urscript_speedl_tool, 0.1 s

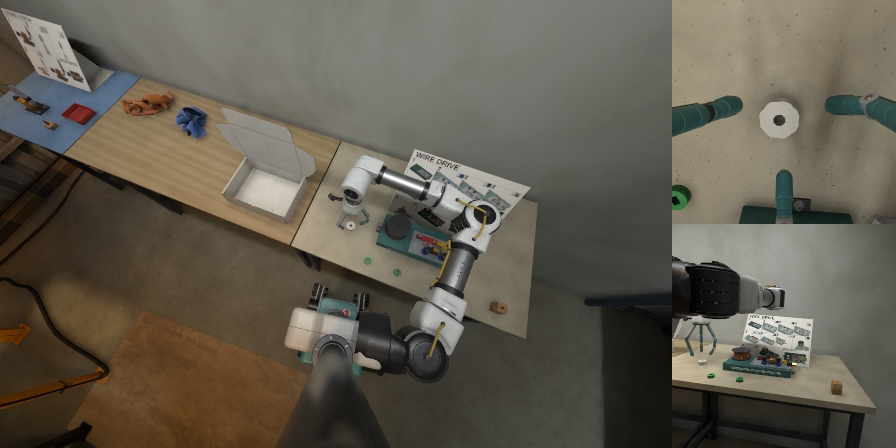R 59 890 359, 0 100 0, 72 0 69, 77, tips 0 -45 200, 39 22 200, -39 23 199. Base. Camera 955, 0 93 36, 100 0 0

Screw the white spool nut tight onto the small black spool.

speedl(in_tool([-0.014, -0.002, 0.044, 0.00, 0.00, -0.90]), a=5)
rq_move(155)
set_thumb([0.000, 0.000, 0.000])
set_index([0.000, 0.000, 0.000])
set_middle([0.000, 0.000, 0.000])
set_base([0.000, 0.000, 0.00])
